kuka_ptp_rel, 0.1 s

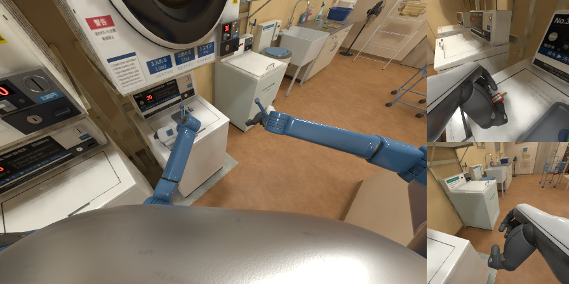R joints 61 53 -80 120 17 -73 135, 764 -191 147, 46 46 -76, 71 -71 0, 26, tips 24 33 155, 23 100 156, 9 62 105, -14 57 94, -30 55 84. L joints 19 0 -13 94 131 108 -55, 738 335 6, 49 29 -82, 48 -88 -2, 22, tips 24 -36 154, 24 -97 157, 9 -62 106, -14 -57 94, -30 -56 85. Torso joints 392. Camera 134 2 708, 63 3 -78, 5 -100 0

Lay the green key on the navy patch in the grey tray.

R: GRIP(26.6)
L: PTP_REL {A1 -0.07, A2 -0.03, A3 0.03, A4 -0.17, A5 0.01, A6 -0.18, A7 0.16}
L: GRIP(21.8)
